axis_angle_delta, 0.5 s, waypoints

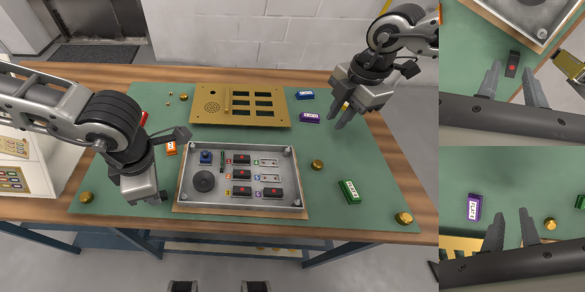R 464 -283 89, 0 0 -100, -95 -30 0, 23. L 294 136 54, 0 0 -100, -96 -28 0, 33. Base. Head 0 53. Camera 114 0 451, 60 0 -80, 0 -100 0

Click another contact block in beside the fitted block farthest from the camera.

right position: 0.0 0.0 0.0
left position: 0.0 0.0 -2.0; rotation: -0.87 0.19 0.46 0.1
base: 0.0 0.0 0.0
